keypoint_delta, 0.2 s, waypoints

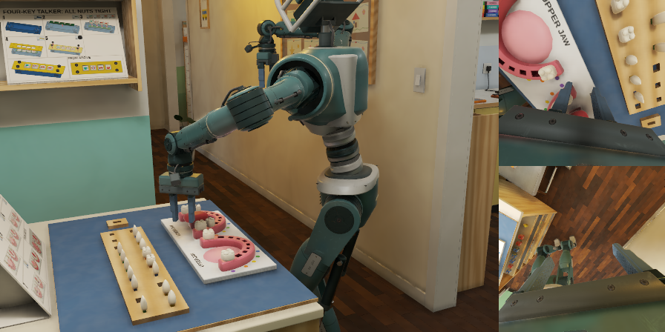R 65 206 2034, 0 100 0, 36 0 93, 110. L -190 491 1320, 0 100 1, -96 0 26, 37. Base. Camera 1371, -1 26 97, 100 2 0

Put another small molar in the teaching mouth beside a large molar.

R500500500 L460500461497500482501500516 B500500500
